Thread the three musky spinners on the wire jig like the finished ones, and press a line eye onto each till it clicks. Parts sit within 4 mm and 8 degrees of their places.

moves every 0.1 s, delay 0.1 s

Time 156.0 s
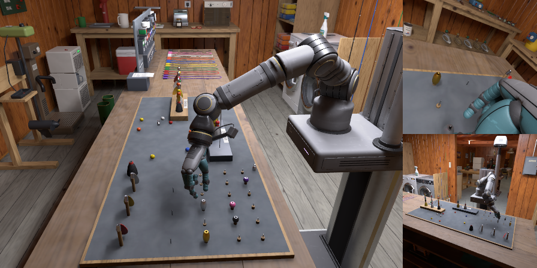C528 R497622396523595479433500426014t513521605i513558605m505536562e572547443

R503513499
R504517498
R504516498
R503512498
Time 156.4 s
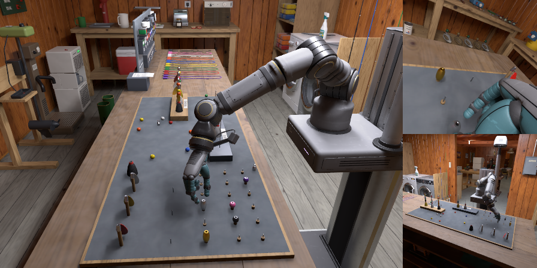C528 R498626396523595479433500426014t513521605i513558605m505536562e571549442

R502509499t500504500i500497500
R501506499t500506500i500495500
R501504500i500495500e501504497
Rt500505500i500495500
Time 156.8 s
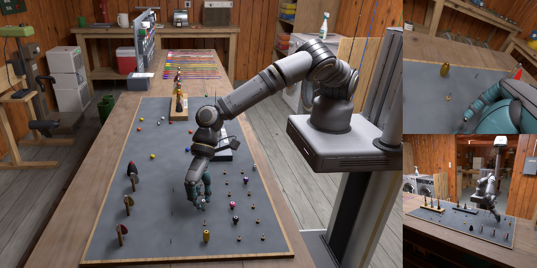C528 R499630395523595479433500426008t513524605i513555606m505536562e571550442

Rt500505500i501494500
Rt499503500i500496500
Rt500504499i500496499m500500499
Rm500500498
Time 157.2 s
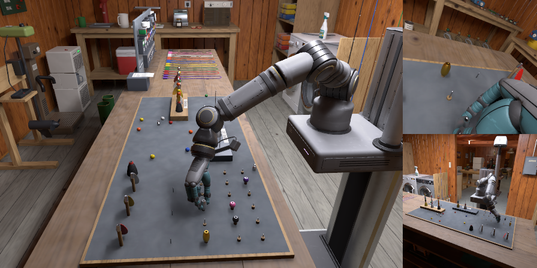C528 R499630395523595479433500426005t513527605i513552606m505536562e571551441

R500499501m500500497
R500495501
R500490502
R500484505
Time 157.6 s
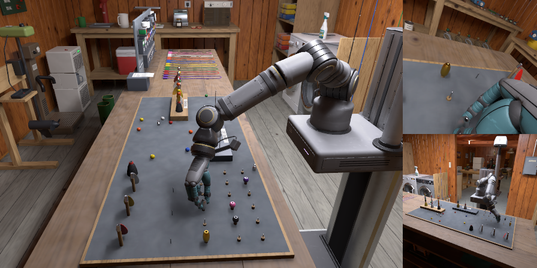C528 R499629395523595479433500426005t513527605i513552606m505537560e572551441

R501481509
R502477517
R504473526
R505469536500501500500
